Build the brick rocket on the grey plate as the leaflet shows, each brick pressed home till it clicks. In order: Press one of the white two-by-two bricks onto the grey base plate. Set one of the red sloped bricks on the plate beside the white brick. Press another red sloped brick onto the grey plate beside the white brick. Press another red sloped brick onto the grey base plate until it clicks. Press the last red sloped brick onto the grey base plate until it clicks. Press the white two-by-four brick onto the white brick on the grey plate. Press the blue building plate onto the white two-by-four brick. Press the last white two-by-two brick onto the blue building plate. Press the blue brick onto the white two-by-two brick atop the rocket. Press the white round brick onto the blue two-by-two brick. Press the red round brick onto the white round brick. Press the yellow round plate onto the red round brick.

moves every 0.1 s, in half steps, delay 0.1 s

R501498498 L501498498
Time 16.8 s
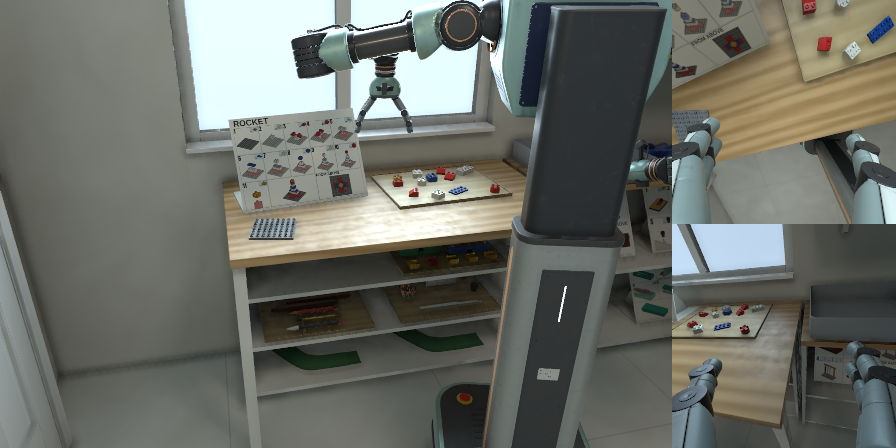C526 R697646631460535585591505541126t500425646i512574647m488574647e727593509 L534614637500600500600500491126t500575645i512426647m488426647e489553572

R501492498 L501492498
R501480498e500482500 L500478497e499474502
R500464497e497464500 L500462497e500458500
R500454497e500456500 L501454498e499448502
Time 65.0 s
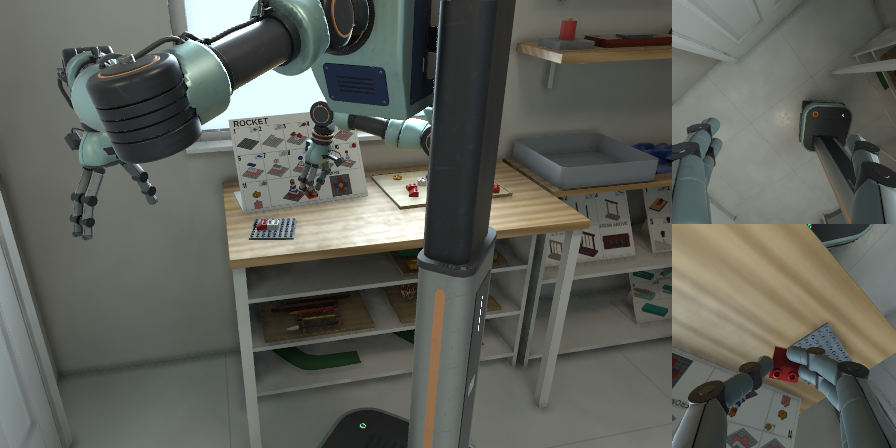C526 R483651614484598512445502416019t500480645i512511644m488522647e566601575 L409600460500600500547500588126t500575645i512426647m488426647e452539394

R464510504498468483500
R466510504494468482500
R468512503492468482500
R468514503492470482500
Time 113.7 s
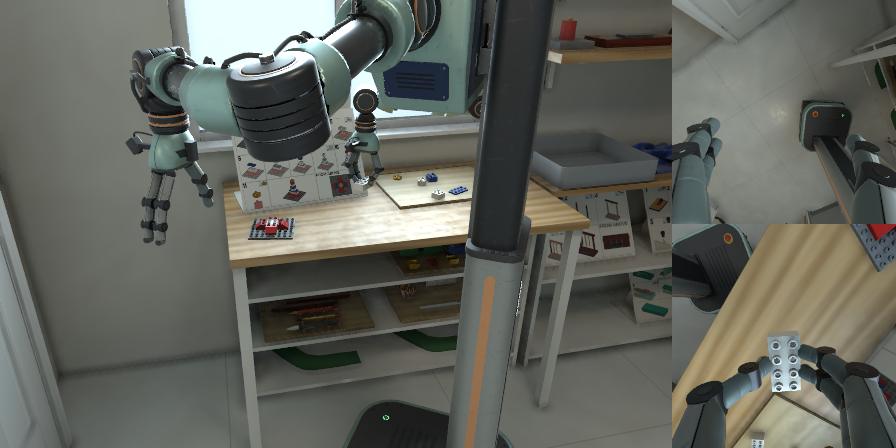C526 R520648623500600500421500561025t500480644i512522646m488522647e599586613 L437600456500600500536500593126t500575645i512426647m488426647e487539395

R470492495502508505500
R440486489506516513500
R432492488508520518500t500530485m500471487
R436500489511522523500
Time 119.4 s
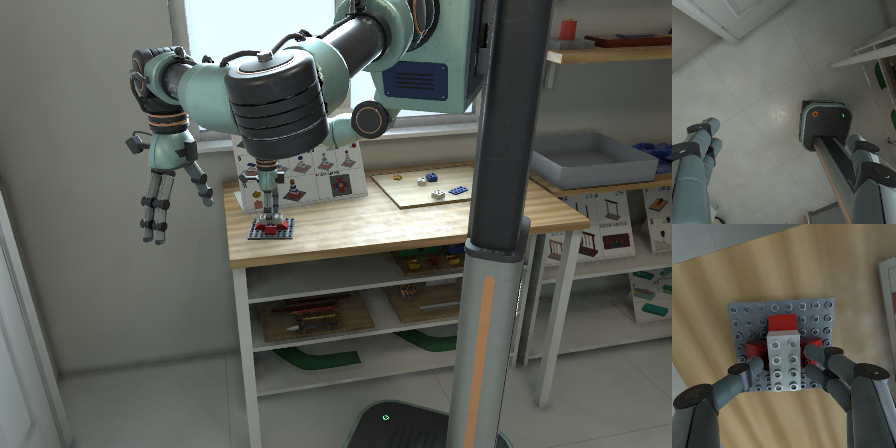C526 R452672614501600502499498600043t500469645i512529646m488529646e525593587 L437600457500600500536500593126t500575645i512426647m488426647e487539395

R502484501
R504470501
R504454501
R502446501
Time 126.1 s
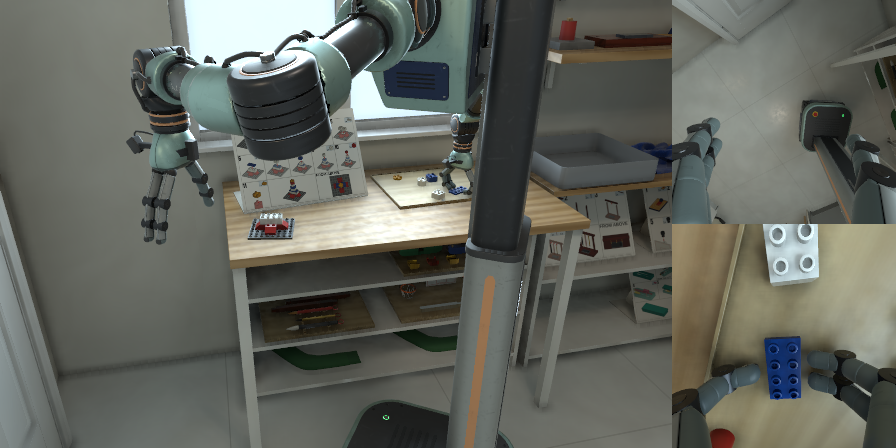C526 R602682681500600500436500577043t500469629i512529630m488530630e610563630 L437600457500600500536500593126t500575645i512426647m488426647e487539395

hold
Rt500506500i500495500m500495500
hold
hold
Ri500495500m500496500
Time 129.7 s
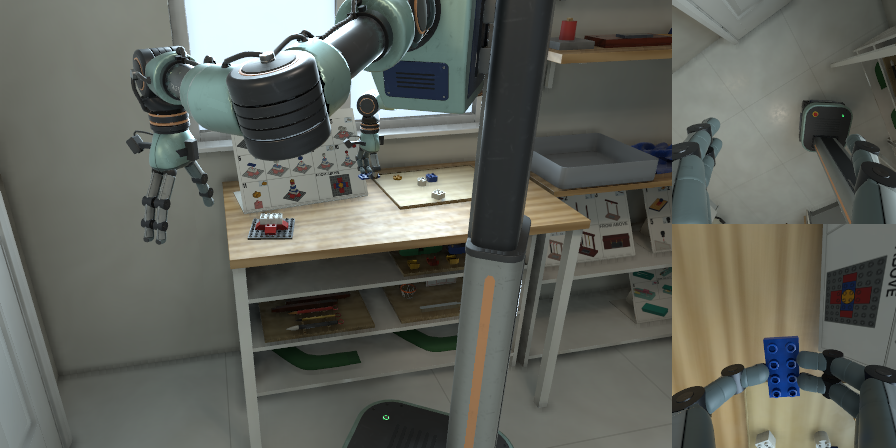C526 R525660661500600501465499594025t500477629i512520630m488520630e594575631 L437600457500600500536500593126t500575645i512426647m488426647e487539395

R406498455500512500500
R405500452502512501500
R408500449502514501500
R411500448500514500500
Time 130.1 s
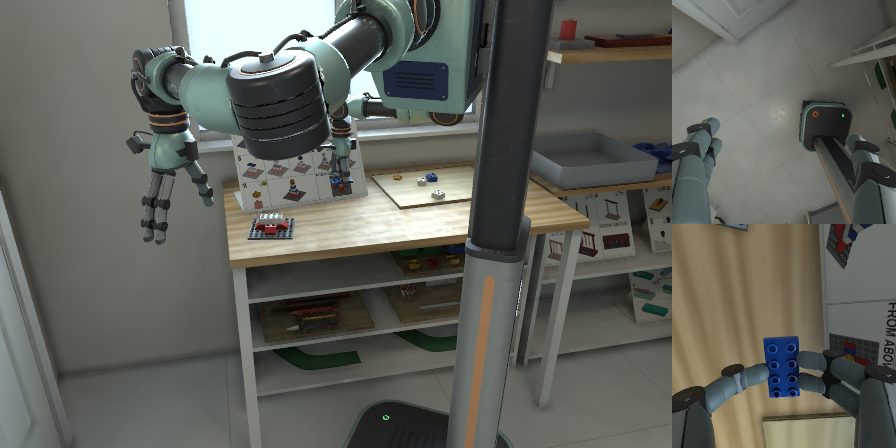C526 R501660649500600501476499597025t500477629i512520630m488520630e576592618 L437600457500600500536500593126t500575645i512426647m488426647e487539395

R407502445500512500500
R411504446500512500500
R411506441501512503500
R413508440501512503500
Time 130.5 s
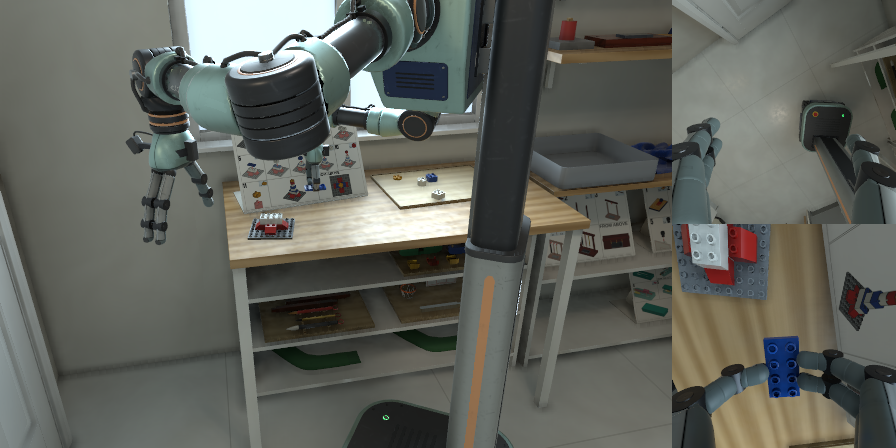C526 R483661638500600500484500599025t500477629i512520630m488520630e555598605 L437600457500600500536500593126t500575645i512426647m488426647e487539395

R418510440500512500500
R418512438500512500500
R419516436502512501500
R428520441501512503500
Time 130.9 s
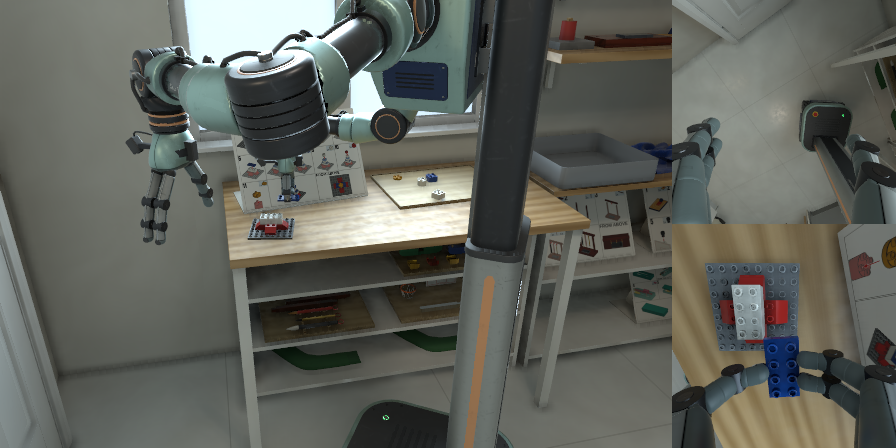C526 R462664623500600501495499600025t500477629i512520630m488520630e537597594 L437600457500600500536500593126t500575645i512426647m488426647e487539395

R450522456499510502500
R472524473499506502500
R490516488
hold
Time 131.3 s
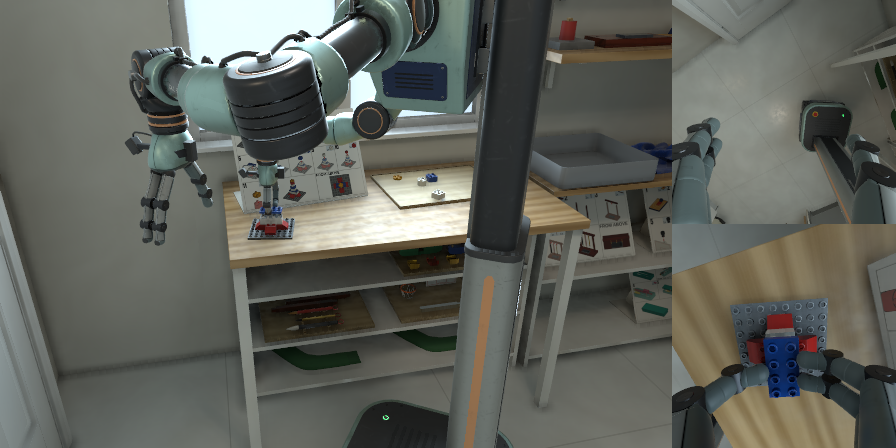C526 R452669614500600501501499600025t500477629i512520630m488520630e526593588 L437600457500600500536500593126t500575645i512426647m488426647e487539395

hold
hold
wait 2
R503498503
R505498504
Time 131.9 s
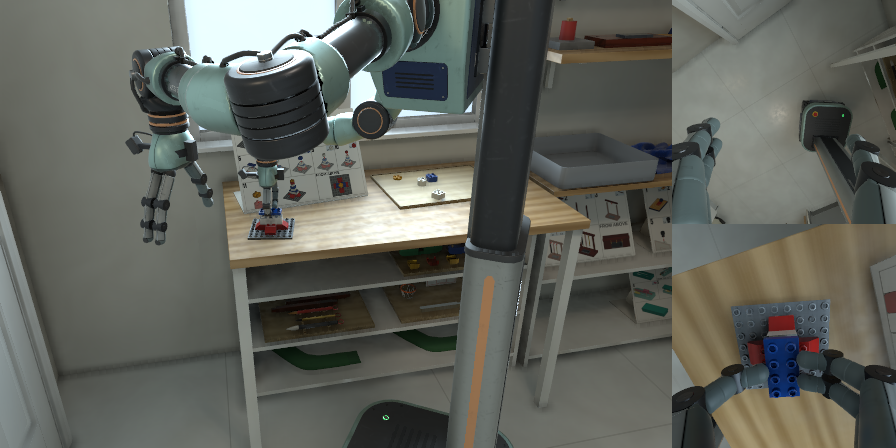C526 R452669614499600501501499600025t500477629i512520630m488520630e525593588 L437600457500600500536500593126t500575645i512426647m488426647e487539395

hold
hold
hold
R502502501501498498500
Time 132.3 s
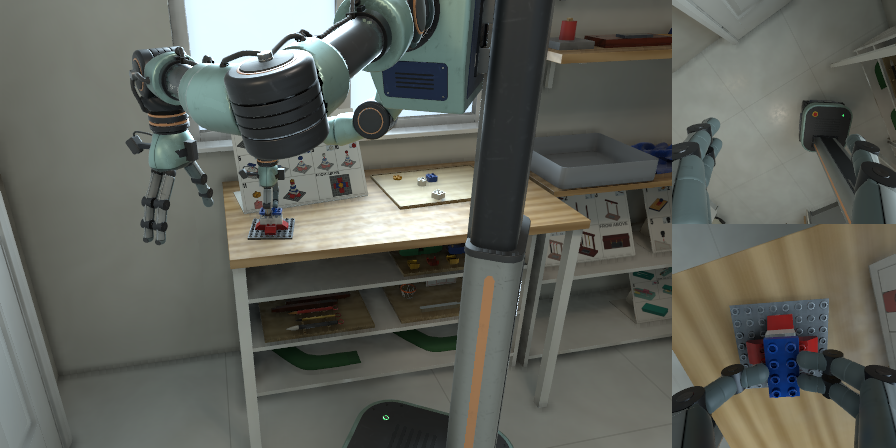C526 R452669614499600501501499600025t500477629i512520630m488520630e526593588 L437600457500600500536500593126t500575645i512426647m488426647e487539395

R502504501501498496500
R502508501501498498500
R504510500
hold
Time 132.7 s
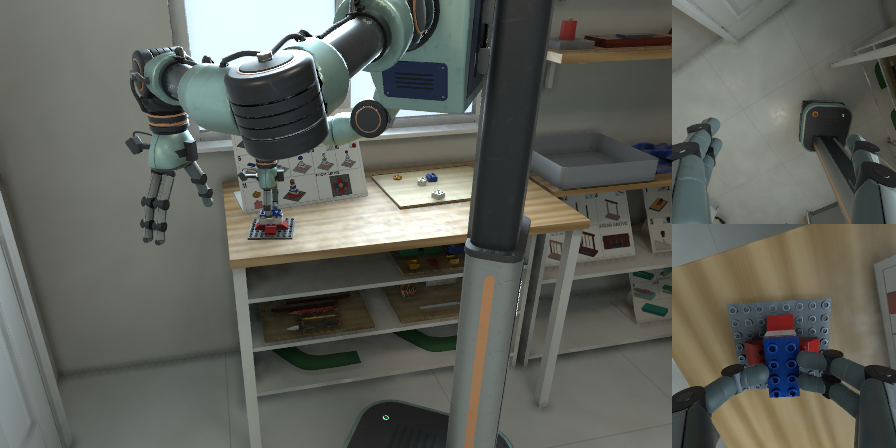C526 R452671614501600501499499600025t500477629i512520630m488520630e524592588 L437600457500600500536500593126t500575645i512426647m488426647e487539395

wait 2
R502500501
R502502501
R502504501
R502508501
R502512501
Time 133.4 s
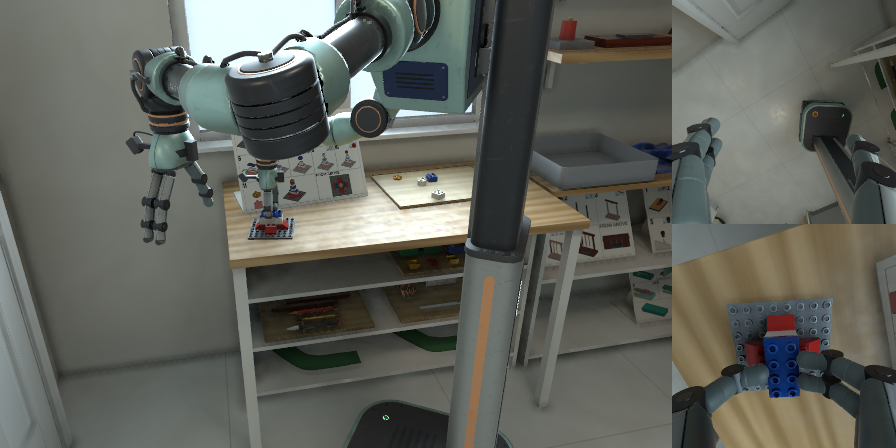C526 R452671614501600502499498600025t500477629i512520630m488520630e524592588 L437600457500600500536500593126t500575645i512426647m488426647e487539395

R504518501
R504522501
R504524501
R504522501
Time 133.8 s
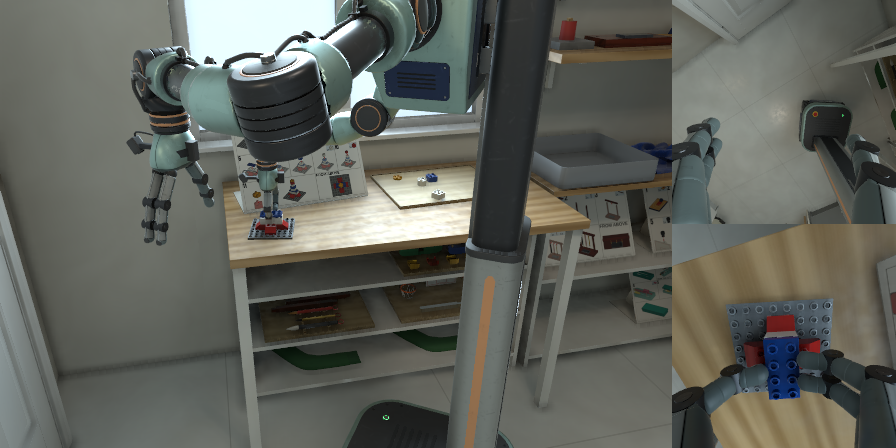C526 R452672614500600502499498600026t500477628i512520630m488520629e523592589 L438600456500600500536500593126t500575645i512426647m488426647e487539395

hold
hold
R504508501t500505498i500496499m500496499
R504500501t500501500i500499500m500499500
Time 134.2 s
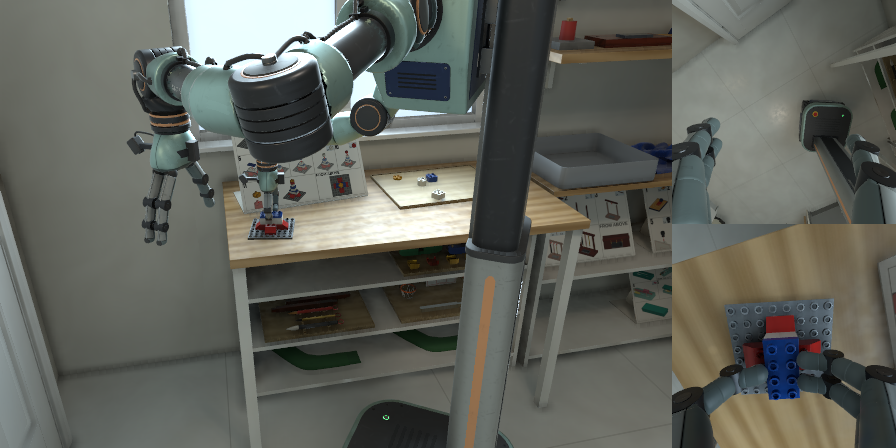C526 R452673614500600502499498600026t500477628i512519629m488520629e523591589 L438600456500600500536500593126t500575645i512426647m488426647e487540395

R504498501t500498500i500501500m500501500
Rt500497500i500503500m500503500
Rt500496500i500505500m500505500
Rt500492501i500509501m500509501
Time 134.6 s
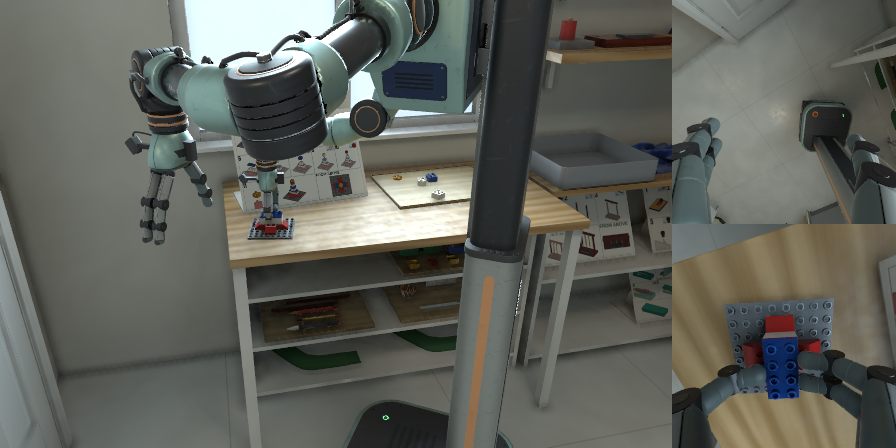C526 R452673615501600501499499600028t500475628i512520629m488520629e524592588 L437600457500600500536500593126t500575645i512426647m488426647e487539395

R502496501t500494501i500508501m500508501
Rt500497501
hold
hold
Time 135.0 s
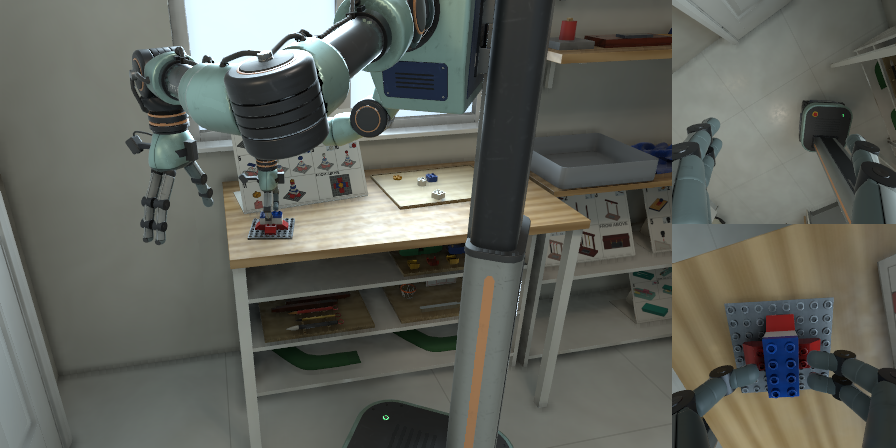C526 R452672615501600501499499600044t500468629i512529630m488529630e524592588 L437600457500600500536500593126t500575645i512426647m488426647e487539395

R502484501
R502468501
R503452499
R504446500
R502462501i500501500
